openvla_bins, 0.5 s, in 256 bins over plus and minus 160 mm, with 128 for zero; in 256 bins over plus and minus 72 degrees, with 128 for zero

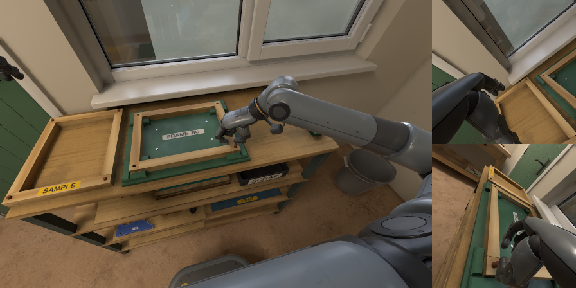R 50 -8 568, -5 64 77, -98 -17 8, 6, tips 17 30 107, 25 62 108, 6 43 75, -13 40 66. L -428 -107 327, 0 64 77, 24 74 -62, 96, tips 17 13 122, 29 -106 123, 6 -107 125, -18 -107 121. Base. Head -14 50. Camera 488, 0 -64 -77

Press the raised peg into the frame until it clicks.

130 137 139 128 128 128 15 127 128 129 128 128 128 128 128 128 128 128 128 128 128 128 128 128 128 255 128 128 128 128 128 128 128 128 128 128 128 128 128 128 128 128 128
